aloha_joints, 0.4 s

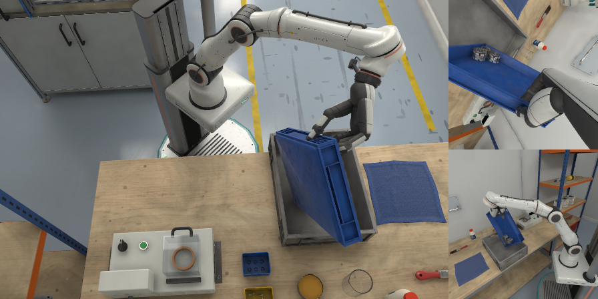R joints -8 27 52 -88 114 -67, 644 -140 412, -39 -84 -37, 81 -13 -57, 0, tips 23 52 175, 24 71 178, 6 71 176, -18 71 173, -38 75 154. Torso joints 495. Camera 811 -653 1246, -35 35 -87, 74 67 -3
[-0.140, 0.467, 0.903, -1.539, 1.996, -1.178, 0.00, 0.023, 0.052, 0.175, 0.024, 0.071, 0.178, 0.006, 0.071, 0.176, -0.018, 0.071, 0.173, -0.038, 0.075, 0.154, 0.495]

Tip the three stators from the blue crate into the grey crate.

[-0.232, 0.563, 0.830, -1.674, 2.061, -1.221, 0.00, 0.025, 0.082, 0.162, 0.028, 0.050, 0.169, 0.007, 0.064, 0.173, -0.017, 0.065, 0.170, -0.038, 0.075, 0.154, 0.495]
